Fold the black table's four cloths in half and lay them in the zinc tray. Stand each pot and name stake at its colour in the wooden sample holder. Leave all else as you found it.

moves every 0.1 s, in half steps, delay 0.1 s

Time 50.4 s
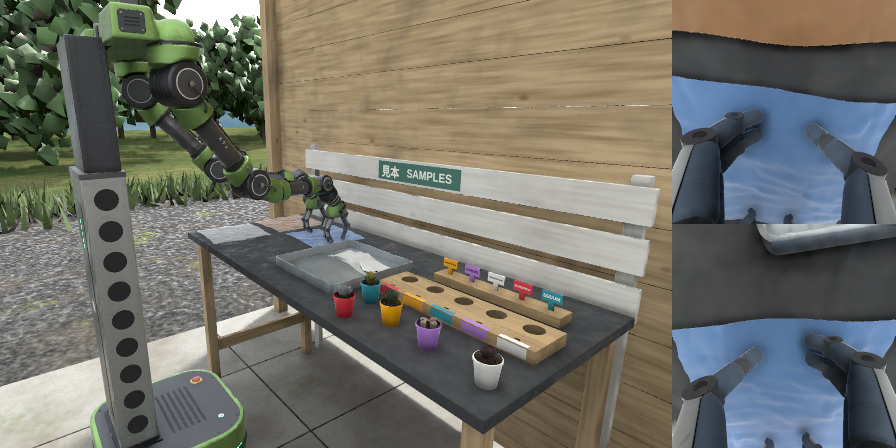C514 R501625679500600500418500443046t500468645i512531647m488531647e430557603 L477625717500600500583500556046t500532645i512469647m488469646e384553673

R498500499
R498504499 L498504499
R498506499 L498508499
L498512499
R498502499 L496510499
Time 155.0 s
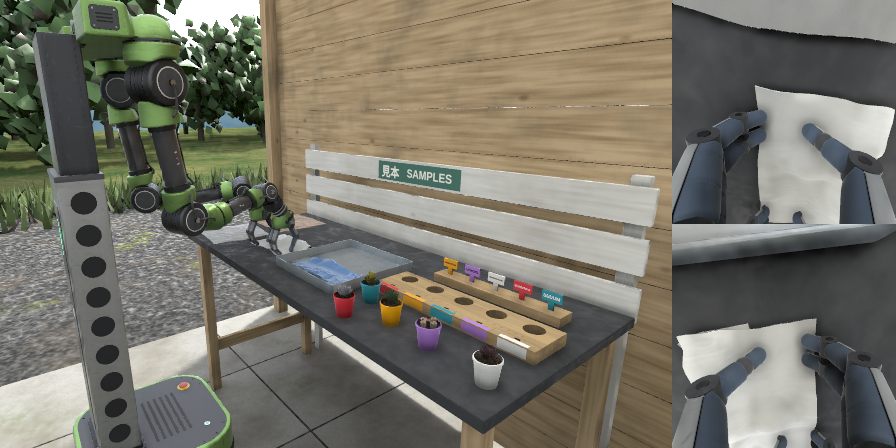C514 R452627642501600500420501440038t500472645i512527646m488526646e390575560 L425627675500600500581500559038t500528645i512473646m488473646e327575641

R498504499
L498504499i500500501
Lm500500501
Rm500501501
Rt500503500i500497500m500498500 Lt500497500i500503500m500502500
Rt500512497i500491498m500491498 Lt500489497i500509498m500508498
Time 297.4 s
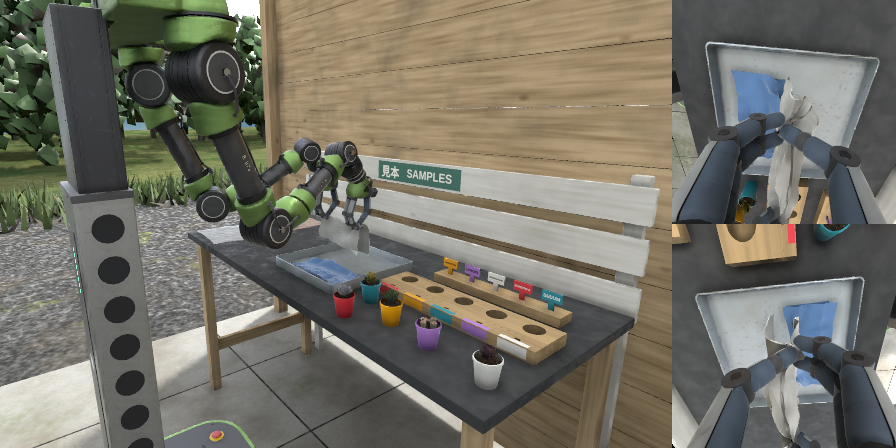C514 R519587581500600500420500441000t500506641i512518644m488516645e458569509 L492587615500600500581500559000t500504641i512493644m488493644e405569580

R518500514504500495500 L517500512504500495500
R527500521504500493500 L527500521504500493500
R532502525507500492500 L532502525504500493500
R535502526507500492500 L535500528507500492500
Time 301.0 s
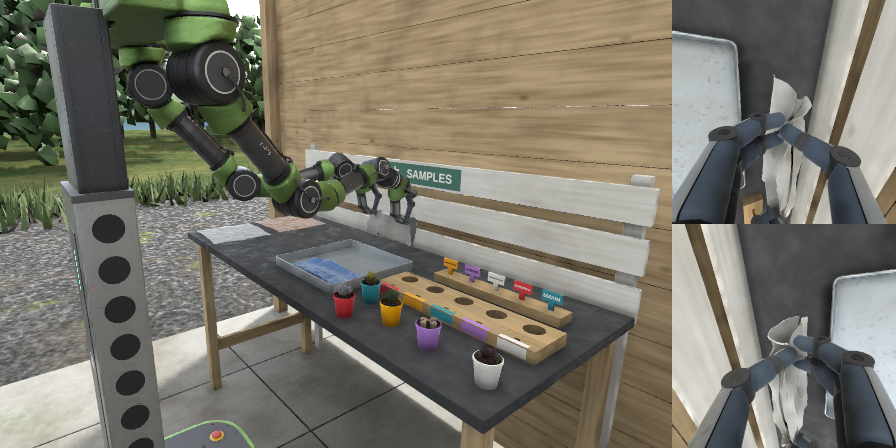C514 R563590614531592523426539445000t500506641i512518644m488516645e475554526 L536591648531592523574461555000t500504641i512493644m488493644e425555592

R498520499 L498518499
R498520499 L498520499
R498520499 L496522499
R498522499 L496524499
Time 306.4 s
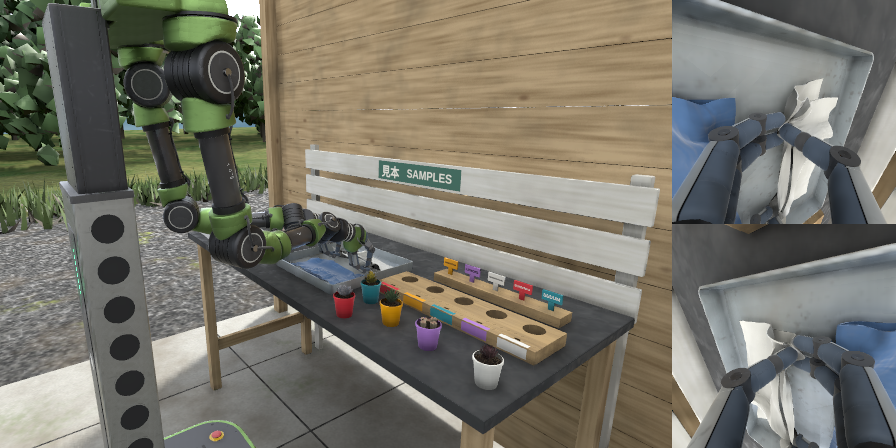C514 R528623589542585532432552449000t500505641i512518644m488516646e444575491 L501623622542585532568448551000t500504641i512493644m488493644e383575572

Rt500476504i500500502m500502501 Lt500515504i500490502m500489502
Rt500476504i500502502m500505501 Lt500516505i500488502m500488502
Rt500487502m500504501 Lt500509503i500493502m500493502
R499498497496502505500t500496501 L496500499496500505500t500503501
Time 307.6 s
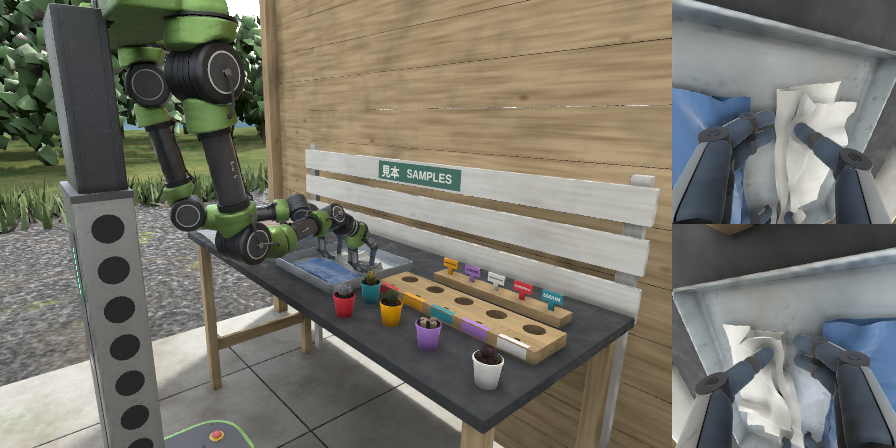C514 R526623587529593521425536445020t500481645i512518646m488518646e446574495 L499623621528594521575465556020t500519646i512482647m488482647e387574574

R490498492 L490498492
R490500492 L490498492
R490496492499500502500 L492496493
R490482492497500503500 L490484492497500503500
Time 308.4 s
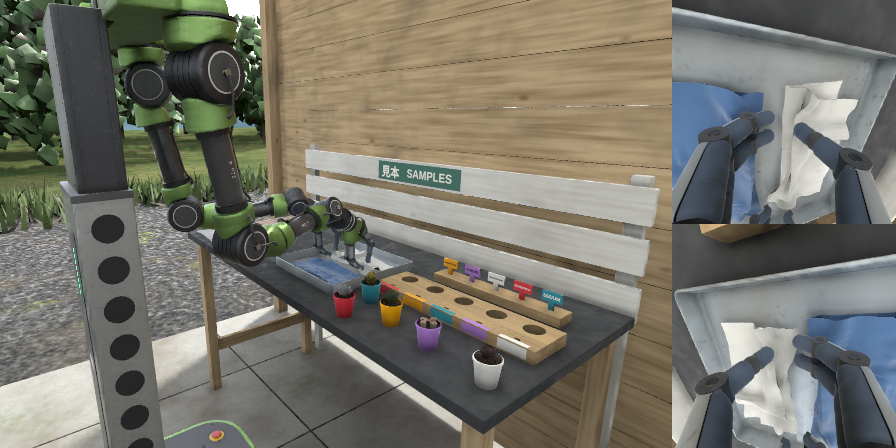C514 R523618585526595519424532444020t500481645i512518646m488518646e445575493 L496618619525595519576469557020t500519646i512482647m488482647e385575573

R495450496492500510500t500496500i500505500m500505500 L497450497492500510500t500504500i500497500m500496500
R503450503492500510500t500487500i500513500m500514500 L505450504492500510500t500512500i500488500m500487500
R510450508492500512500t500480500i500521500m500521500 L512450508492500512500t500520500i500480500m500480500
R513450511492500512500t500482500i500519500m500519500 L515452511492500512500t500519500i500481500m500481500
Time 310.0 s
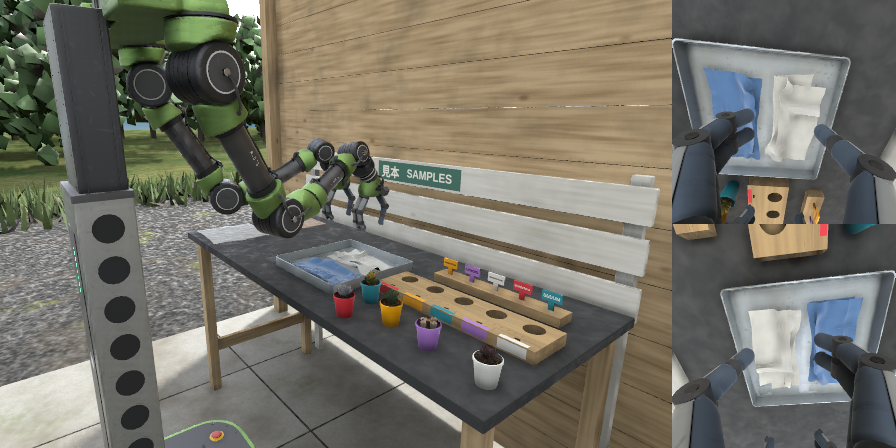C514 R530587590501600501419501441065t500458645i512540647m488541646e464564516 L504587624501600500580500560065t500542646i512460647m488460647e414564585

hold
hold
hold
R498508499t500508500i500492500m500492500 L503510503499500504500t500492500i500508500m500508500
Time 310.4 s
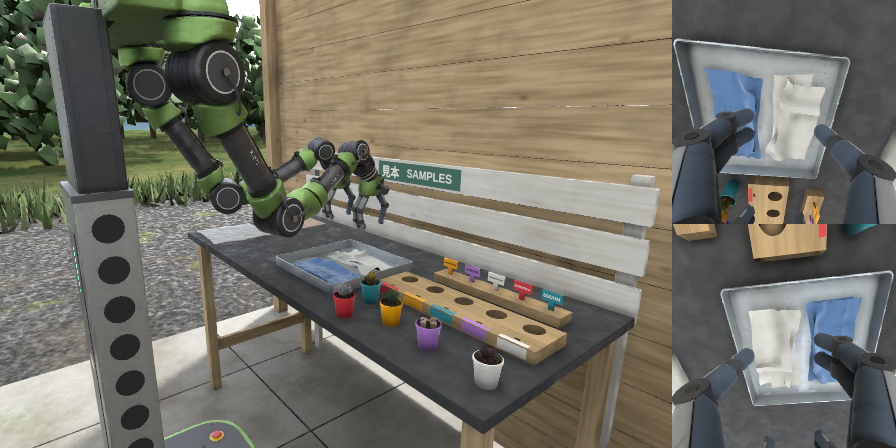C514 R529587590500600501419501441065t500458645i512540647m488541646e465564516 L504587624500600500580500560065t500542646i512460647m488460647e414564585

R498518499t500512500i500488500m500488500 L510522509496500505500t500488500i500512500m500512500
R498528499t500512500i500488500m500488500 L515532513495500509500t500488500i500512500m500512500
R497534501 L518538516493500508500t500492500
R497538501t500508498i500494499m500494499 L520542517493500508500t500491498i500507498m500507498
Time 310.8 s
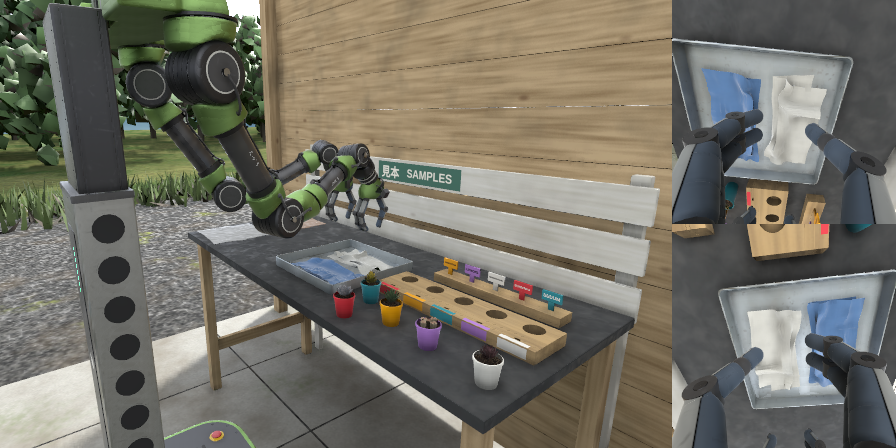C514 R530590590500600500419501441043t500470646i512530647m488530647e464564516 L505591626497600498580504560043t500531646i512470647m488470647e416562586

R497542501500498500500t500503500i500497500m500497500 L519544519492500510500t500496500i500504500m500504500
R497544501t500507499i500495499m500495499 L521548520492500510500t500492498i500507499m500507499
R499544502t500517495i500486497m500487497 L523550520492502510500t500483494i500514496m500514496
R499546502t500503500i500497500m500497500 L525552519492502510500t500496499i500503499m500503499
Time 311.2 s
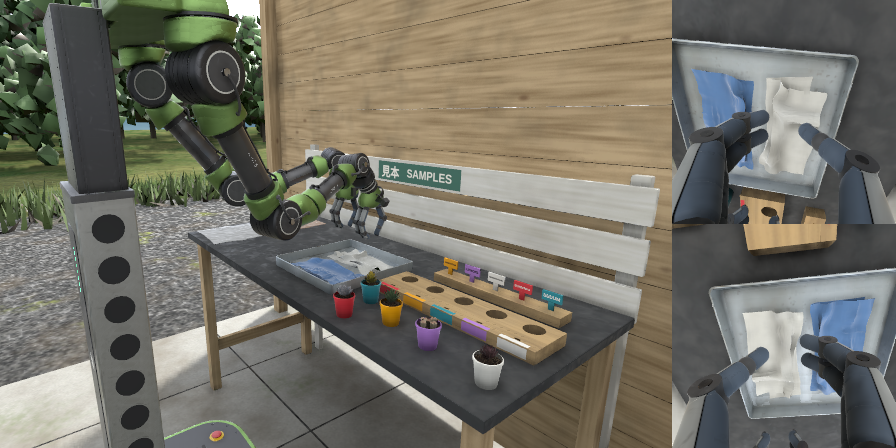C514 R529597590500600500420500440031t500477645i512524646m488525646e463565515 L509599629490599493579512560028t500523644i512477646m488477646e421559590

R499546502t500495502i500502501m500501501 L525552521492500512500t500506502i500496501m500496501
R497546501m500505502 L525552521492500512500t500510504
R497546501500500500500 L523552520492500510500
R498546499 L518550516493500508500
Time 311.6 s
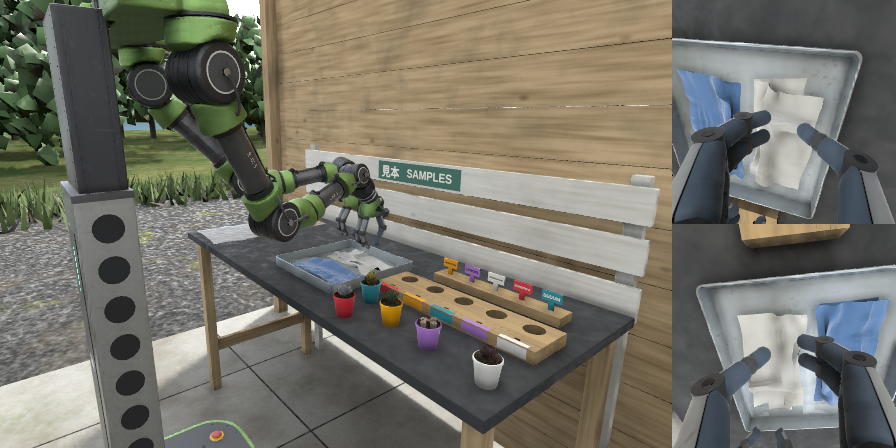C514 R530605591500600500420500440030t500476646i512523646m488523646e462566514 L513608633483598488579521558030t500524645i512477646m488477646e428552594

R498544499 L513550513
R498540499 L504548506497500503500
R498536499 L500548500
R498532499 L498544499
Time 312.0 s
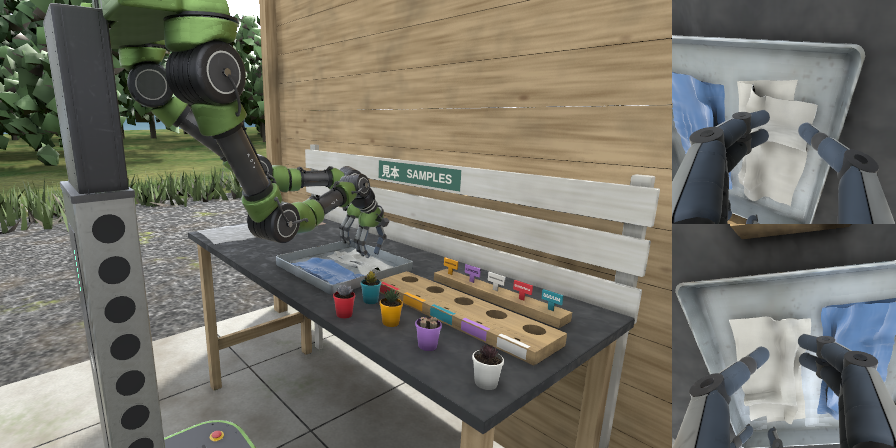C514 R530613591500600500420500440032t500475646i512524646m488524647e462566513 L516617635479597485578526557031t500525646i512476646m488476646e435545598

R498528499 L498538499
R498518499 L498524499
R498510499
hold
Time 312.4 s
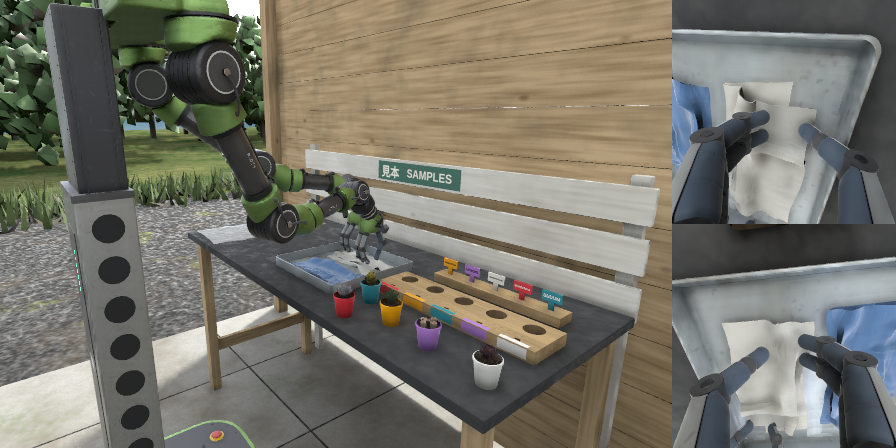C514 R530618591500600500420500440032t500475646i512524646m488524647e461566513 L516623635479597485578526557031t500525646i512476646m488476646e437542599

L497498497
hold
hold
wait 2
L496496499
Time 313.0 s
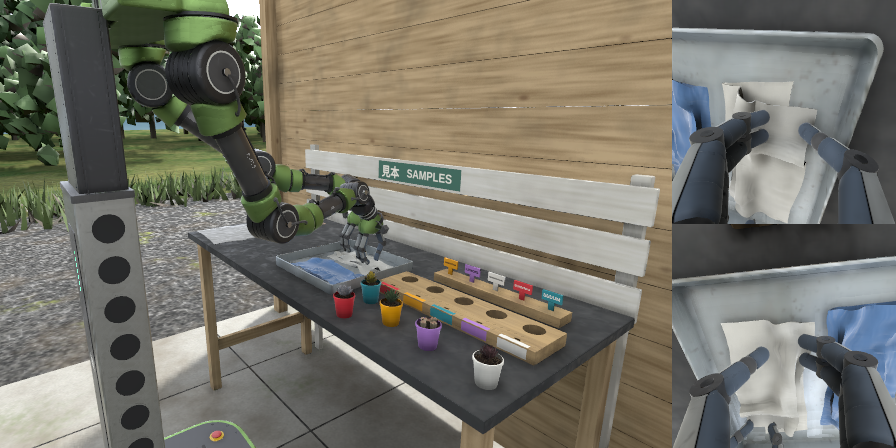C514 R530618591500600500420500440032t500475646i512524646m488524647e461566513 L516623635480597485578525557031t500525646i512476646m488476646e437542599

hold
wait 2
L496500499503500499500
L496504499
L497506497
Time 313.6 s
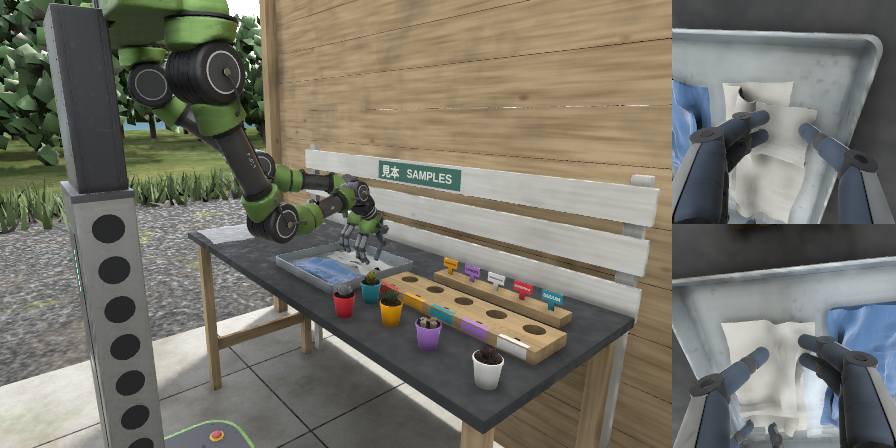C514 R530618591500600500420500440032t500475646i512524646m488524647e461566513 L516623635480597485578525558031t500525646i512476646m488476646e437542599

L497506497
hold
L496504499
L494502500
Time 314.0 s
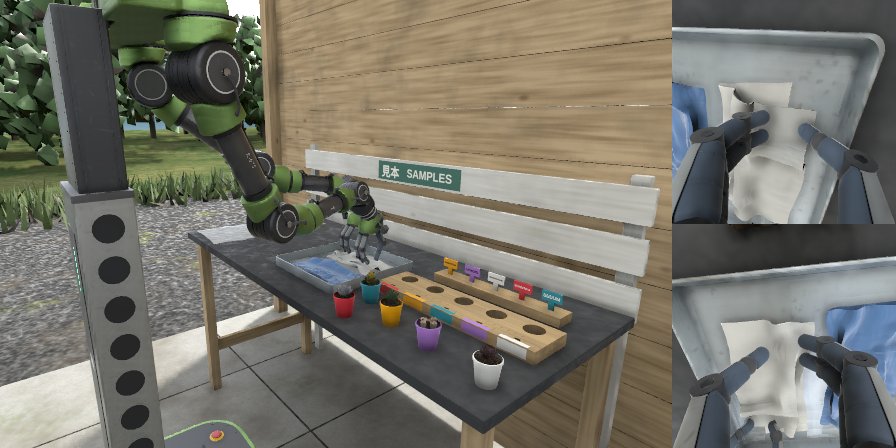C514 R529618591500600500420500440032t500475646i512524646m488524647e461566513 L516624635480597486578524558030t500524645i512476646m488476646e437542598

L491502503t500502500
L485502506
L485502508
L485502508t500503501
L487502506
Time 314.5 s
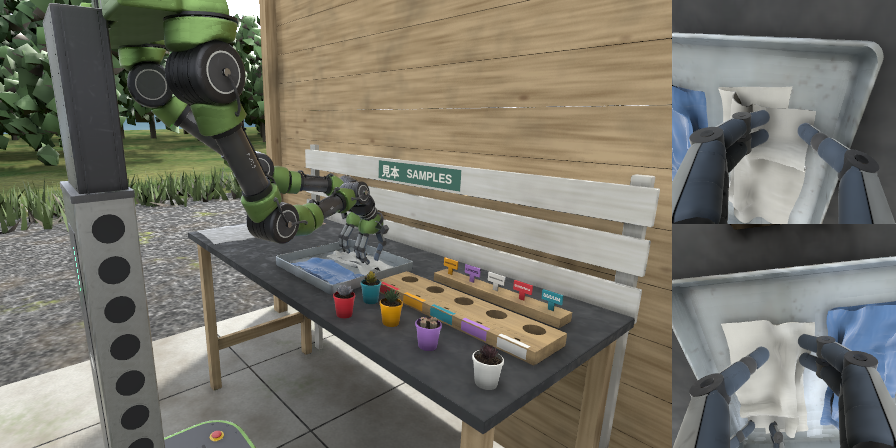C514 R530618591500600500420500440032t500475646i512524646m488524647e461566513 L515624636480597486578524558030t500524645i512476646m488476646e436543599

L487502506t500503501
L487502506t500503501
L485502508
R498498499 L485502508t500503501
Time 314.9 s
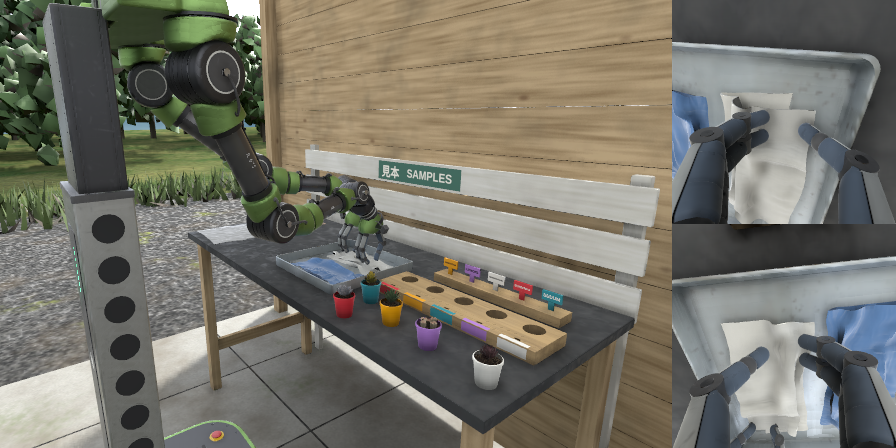C514 R529618591500600500420500440032t500475646i512524646m488524647e461566513 L514624637481597486578524558031t500524645i512476646m488476646e434544599

L485502508
L485502508t500503501
Lt500503501
hold
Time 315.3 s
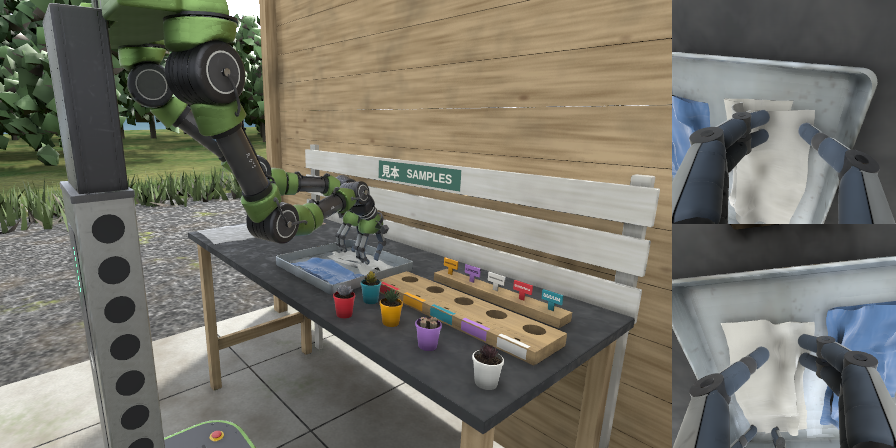C514 R529618591500600500420500440032t500475646i512524646m488524647e461566513 L512624639481597486578524558032t500525645i512476646m488476646e433545599

hold
Lt500503501
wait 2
L495496496500498500500
L493488496501498498500
L492478493501498496500
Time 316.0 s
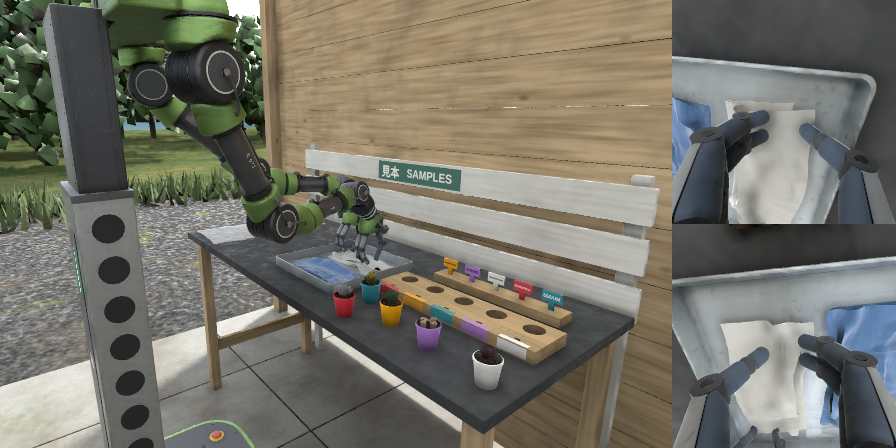C514 R529618591500600500420500440032t500475646i512524646m488524647e461566513 L511624639481597486578524558032t500526646i512476646m488476646e433546599

L490472491504500495500t500500501
L489474484505500491500t500498499
L485482476508500490500
L481488468508500488500t500498499
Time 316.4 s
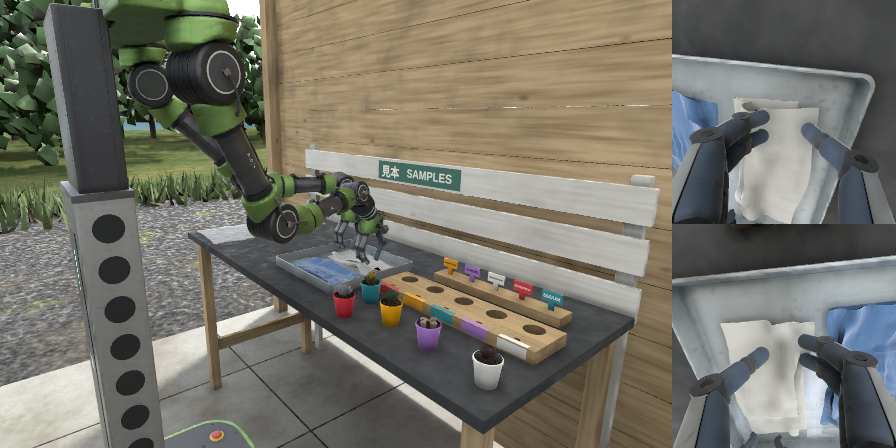C514 R529618591500600500420500440032t500475646i512524646m488524647e461566513 L510620638484598488578520559034t500527647i512476646m488476646e428551597

L478492465508500488500
L478494463508500488500
L480496464508500488500
L482498467510500489500
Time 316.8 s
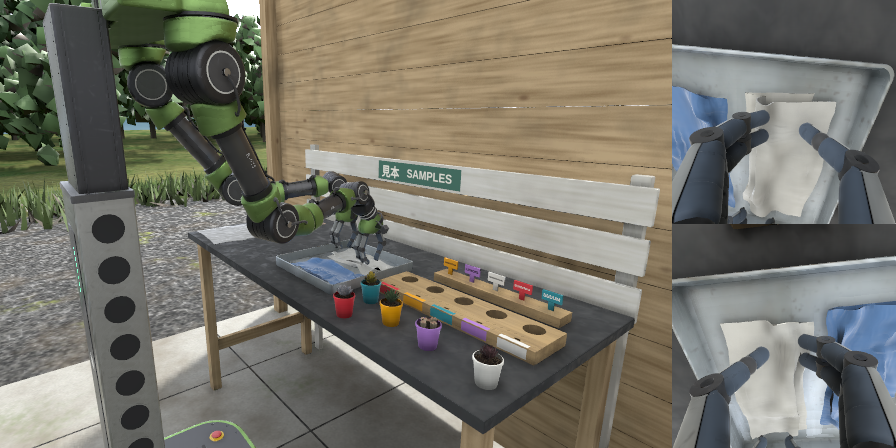C514 R529618591500600500420500440032t500475646i512524646m488524647e461566513 L508619632491599493579512560032t500525645i512476646m488476646e419559591

L481498468509500490500
L482496471508500490500
L485496476505500491500
L489496484
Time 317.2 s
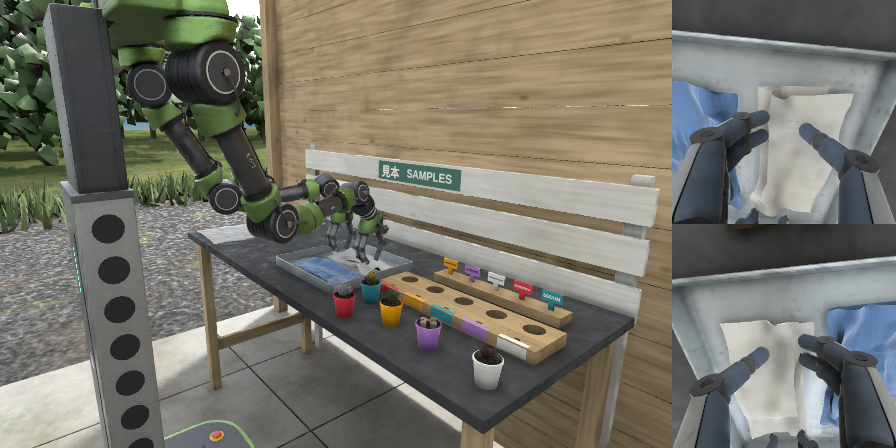C514 R529618591500600500420500440032t500475646i512524646m488524647e461566513 L505619627497600498580504560032t500525645i512476646m488476646e412565585

hold
hold
hold
hold
hold
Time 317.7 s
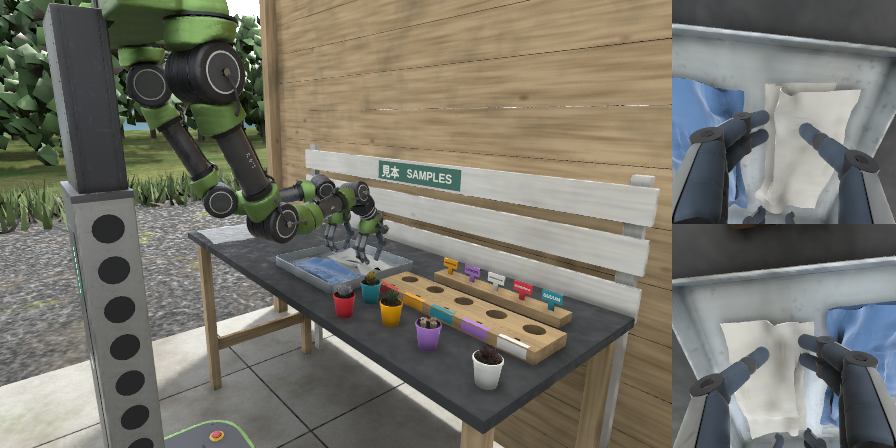C514 R529618591500600500420500440032t500475646i512524646m488524647e461566513 L504618625500600499580501560032t500525645i512476646m488476646e409567584

L498500499
L500500500
hold
L500500500
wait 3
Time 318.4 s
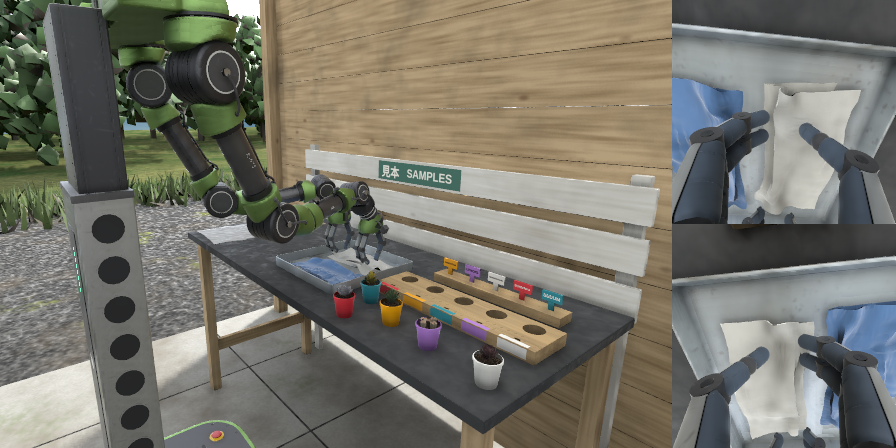C514 R529618591500600500420500440032t500475646i512524646m488524647e461566513 L504619625500600499580501560032t500525645i512476646m488476646e409566584

R499502497 L499502497
R499506497 L498506499503500499500
R501512498 L496510499
R501514498 L496512501
R501516498 L496514499
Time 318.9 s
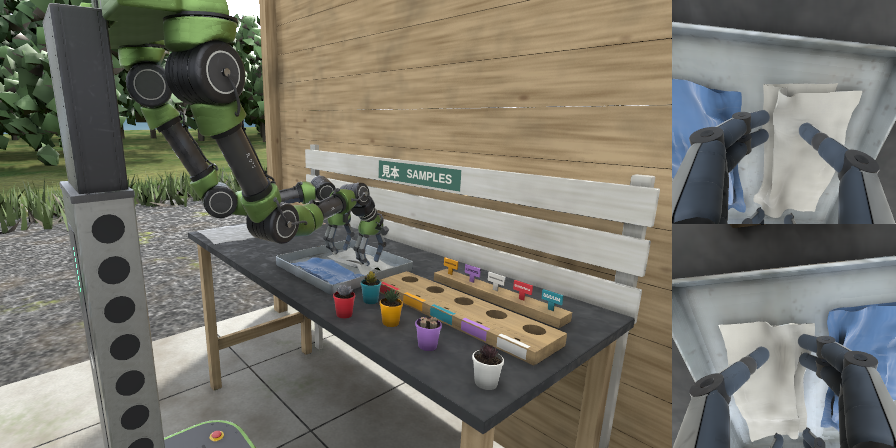C514 R530619591500600500420500440032t500475646i512524646m488524647e461566513 L504620625500600500580500560032t500525645i512476646m488476646e409567584

R501516498 L497516501
R499518497 L497516501
R499518497 L496514501
R499516497 L496512499
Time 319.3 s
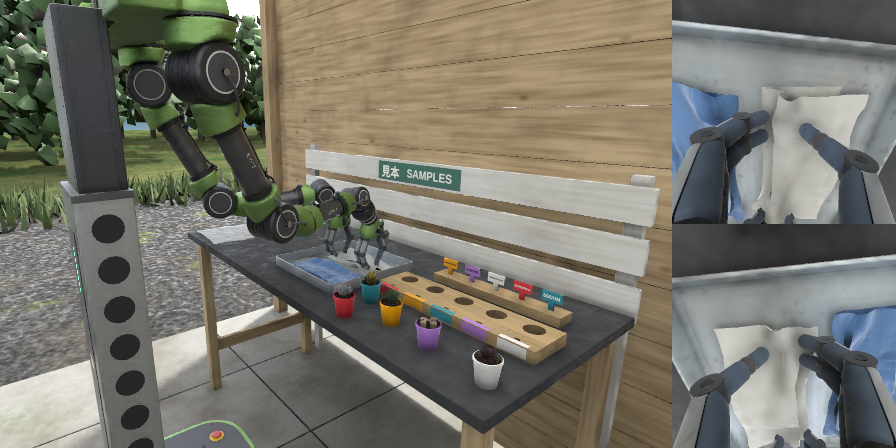C514 R530623591500600500420500440032t500475646i512524646m488524647e462566513 L503623626500600500580500560032t500525645i512476646m488476646e409567584

R501512498 L496510499
L498506499
hold
hold
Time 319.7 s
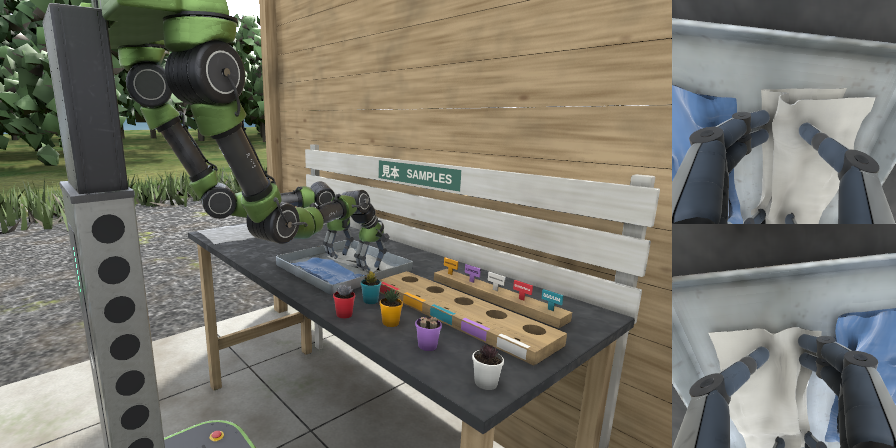C514 R530625591500600500420500440032t500475646i512524646m488524647e462566512 L503625626500600500580500560032t500525645i512476646m488476646e408567584

R498498499
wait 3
Rt500505500i500496500m500496500 Lt500496500i500504500m500503500
Rt500506500i500495500m500495500 Lt500495500m500504500
Rt500506500m500495500 Lt500495500i500505500m500504500
Rt500506500i500495500m500495500 Lt500495500i500505500m500504500
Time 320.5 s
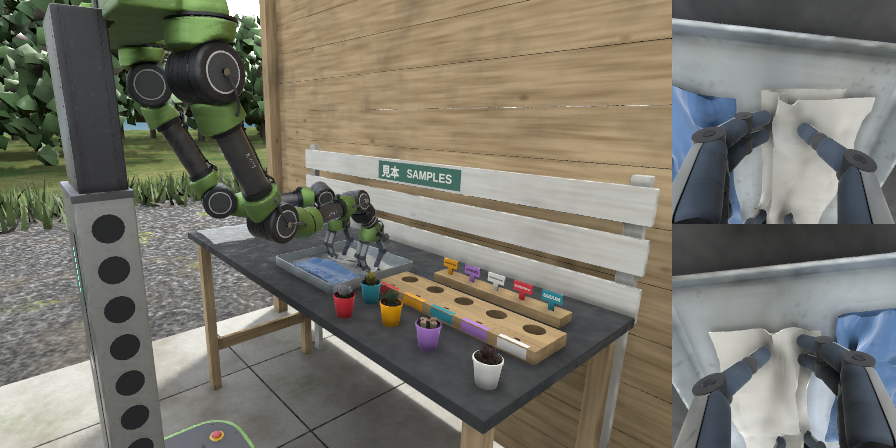C514 R530625591500600500420500440026t500479646i512521646m488521647e462566512 L503625626500600500580500560027t500522646i512478646m488478646e408567584

Rt500506500i500495500m500495500 Lt500495500i500505500m500504500
Rt500506500i500495500m500495500 Lt500495500i500505500m500504500
Rt500506500i500495500m500495500 Lt500495500i500505500m500504500
Rt500506500i500495500m500495500 Lt500495500i500505500m500504500
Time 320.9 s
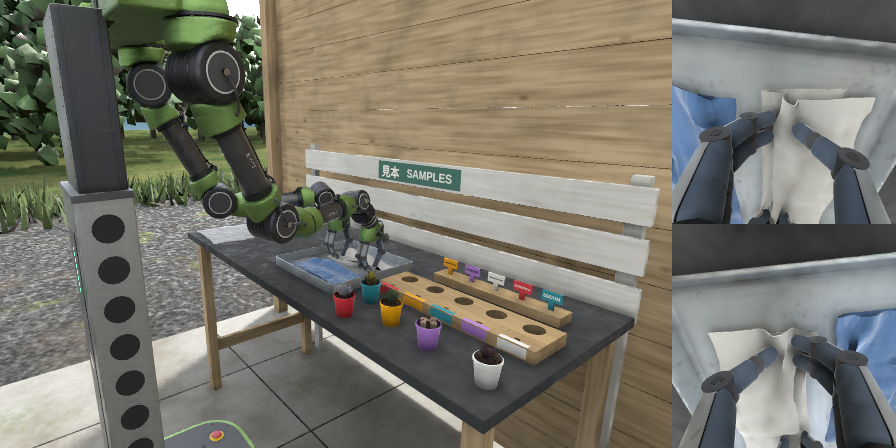C514 R530625591500600500420500440013t500486646i512516647m488516647e462566512 L503625626500600500580500560016t500516646i512484646m488483646e408567584

Rt500506500i500495500m500495500 Lt500495500i500505500m500504500
Rt500506500i500495500m500495500 Lt500495500i500505500m500504500
Rt500506500i500495500m500494500 Lt500495500i500505500m500504500
Rt500506500i500495500m500494500 Lt500495500i500505500m500504500
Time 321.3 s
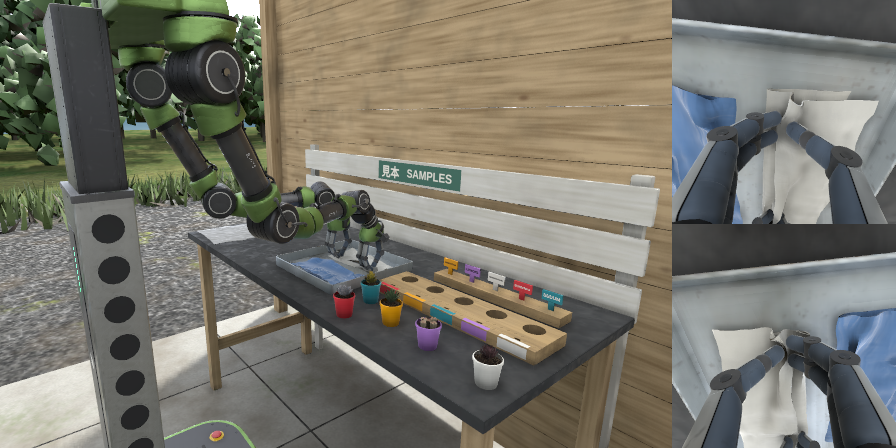C514 R530625591500600500420500440001t500492646i512510647m488510647e462566512 L503625626500600500580500560005t500511646i512489647m488487646e408567584

Ri500494499m500494499 Lt500495500i500505500m500504500
Rt500503498i500493499m500492499 Lt500495500i500505500m500504500
Ri500492499m500492499 Lt500495500i500505500m500505500
Rt500503498 Li500506499m500505500
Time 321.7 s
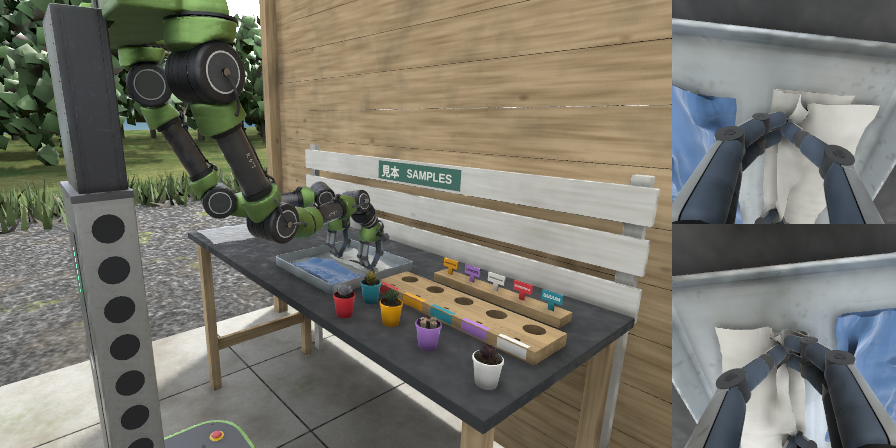C514 R530625591500600500420500440000t500494647i512508648m488507648e462566512 L503625626500600500580500560000t500505646i512494647m488491646e408567584

Rt500511496i500494497m500493497 Li500505499m500505500
Rt500524488i500485492m500485491 Lm500506500
Rt500533479i500477486m500477485 Lt500496498m500502499
Rt500535477i500475485m500474484 Lt500485492i500512494m500510495
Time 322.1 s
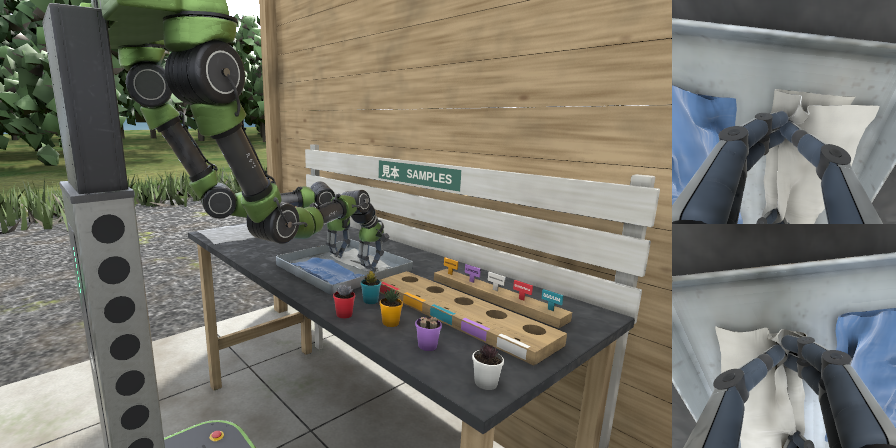C514 R530625591500600500420500440000t500493647i512506648m488505648e462566512 L503625626500600500580500560000t500504647i512496648m488495647e408567584

Lt500475484i500521488m500518489
Rt500533478 Lt500469478i500527484m500524486
hold
Lt500474481i500523486
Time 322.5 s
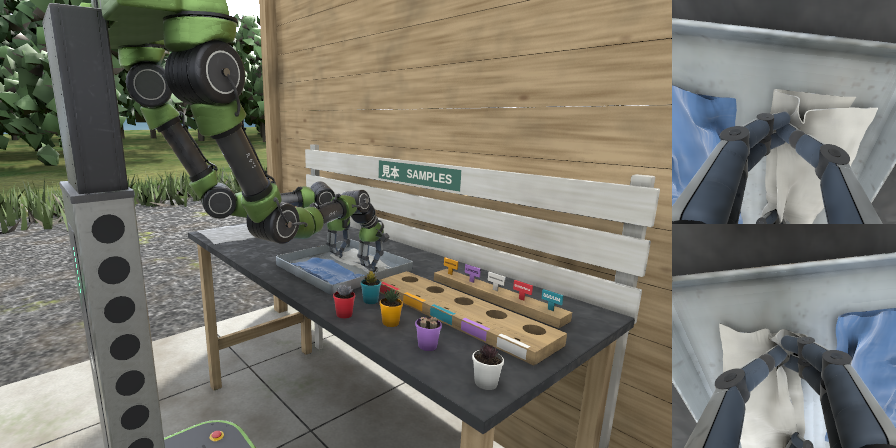C514 R530625591500600500420500440000t500495646i512505647m488505647e462566513 L503625626500600500580500560000t500499644i512500646m488498646e408567584

Lt500479484i500518489m500518489
Lt500483487i500514491m500515491
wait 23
R495498496504502493500 L498494499
R491498495509502486500 L500488500
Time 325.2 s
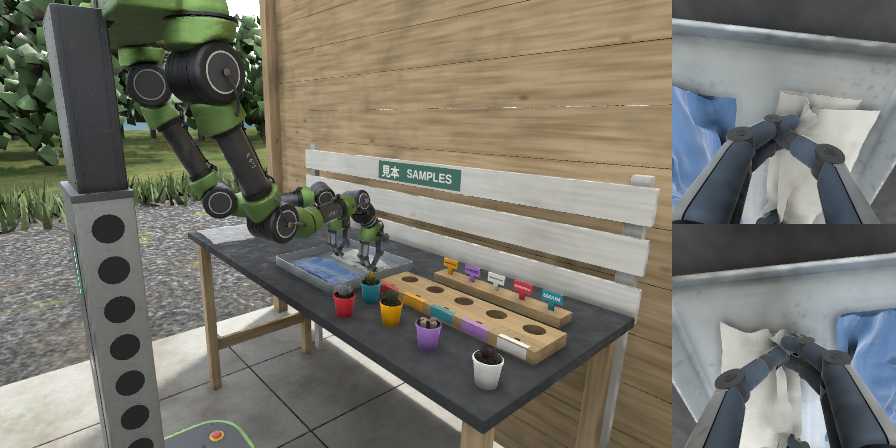C514 R530625591500600500420500440000t500495646i512505647m488505647e462566512 L503625626500600500580500560000t500492640i512507642m488504643e408567584

R488498492513500479500 L500484500
R486496491516500478500 L498480499m500514491
R486496491516500478500 L498480499t500492494i500505496m500506496
R488496492518500478500 L498480499t500512502i500488502m500491501
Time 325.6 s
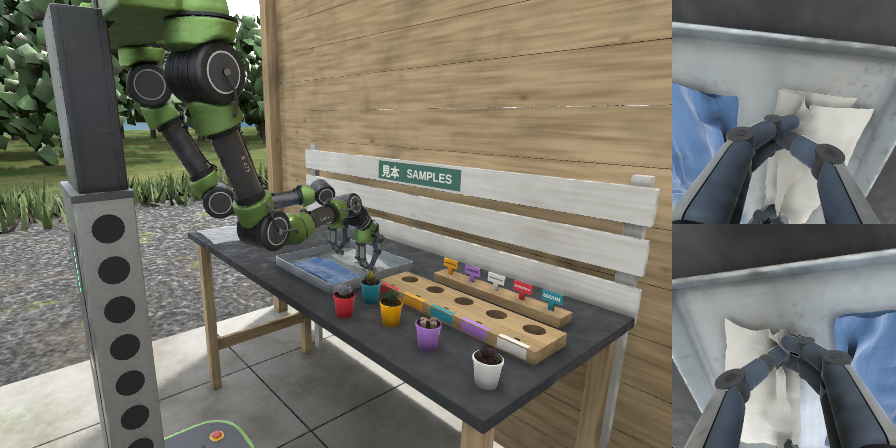C514 R529624590511599508420514441000t500495646i512505647m488505647e457570507 L503622626500600500580500560000t500492640i512507642m488504643e408567584

R488496492518500478500 L498482499t500521505i500479504m500481504
R488496492518500478500 L500484500t500523505i500477504m500480504
R488496492516500478500 L498486499t500524507i500478506m500479506
R488496492516500478500 L498488499t500524507i500478507
